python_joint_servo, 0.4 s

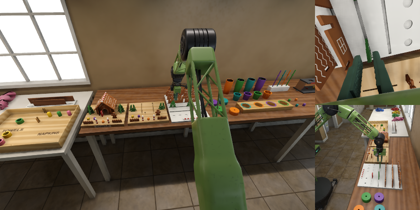R joints 4 51 82 0 48 86, 990 -66 81, -1 0 -100, -100 0 1, 22. Torso joints 615. Base. Camera 27 185 757, 80 -9 -60, -11 -99 0
arm.servo_j([0.070, 0.887, 1.430, -0.001, 0.830, 1.500])
arm.gripper.move(0.022)
torso.move(0.615)
base.move(0.000, 0.000, 0.000)

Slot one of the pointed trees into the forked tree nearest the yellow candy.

arm.servo_j([0.072, 0.894, 1.429, -0.003, 0.822, 1.500])
